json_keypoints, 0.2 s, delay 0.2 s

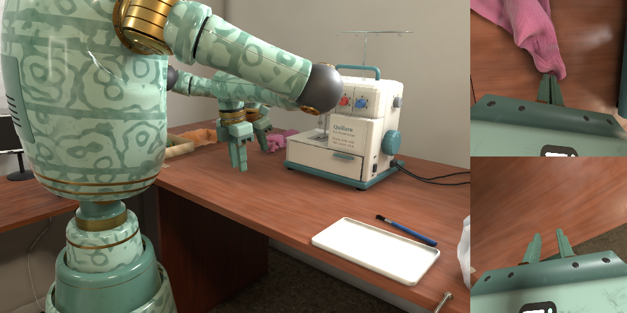R 330 -135 83, 14 -2 -99, -11 -99 1, 30. L 625 110 23, 35 -3 -94, -9 -100 0, 1. Base. Camera -243 -908 416, 56 77 -31, 81 -59 0
{"right": {"points": [313.3, -131.9, 202.1, 332.3, -109.6, 83.0, 326.9, -159.6, 83.5]}, "left": {"points": [582.9, 114.0, 135.2, 624.1, 99.8, 22.9, 625.9, 121.1, 22.9]}, "base": [0.0, 0.0, 0.000]}

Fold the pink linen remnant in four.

{"right": {"points": [313.5, -131.9, 202.1, 332.3, -109.7, 83.0, 326.9, -159.7, 83.5]}, "left": {"points": [582.9, 116.4, 134.5, 624.0, 101.1, 22.1, 626.1, 124.7, 22.2]}}
